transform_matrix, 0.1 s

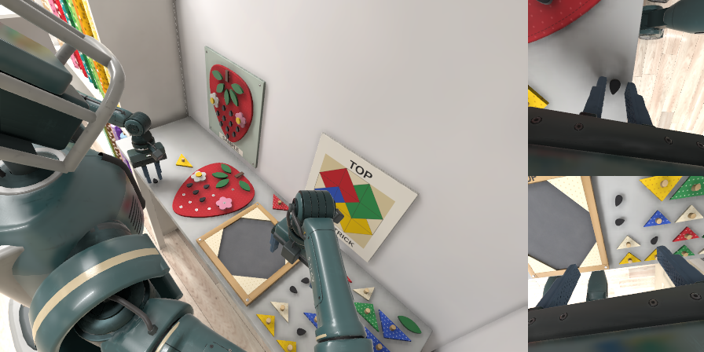R 369 -288 169, 1 0 -100, 8 -100 0, 110. L 283 295 27, -2 -16 -99, -99 14 0, 27. Base. Camera 79 -434 742, 52 49 -70, 75 -66 9
right matrix: 0.997 0.083 0.006 0.369 0.083 -0.997 0.004 -0.288 0.006 -0.003 -1.000 0.169; gripper: 0.110
left matrix: -0.141 -0.990 -0.023 0.283 -0.977 0.143 -0.159 0.295 0.161 0.000 -0.987 0.027; gripper: 0.027
base: 0.000 0.000 0.000

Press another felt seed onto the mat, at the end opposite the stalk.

left matrix: -0.141 -0.990 -0.023 0.283 -0.977 0.143 -0.158 0.293 0.160 0.000 -0.987 0.025; gripper: 0.024
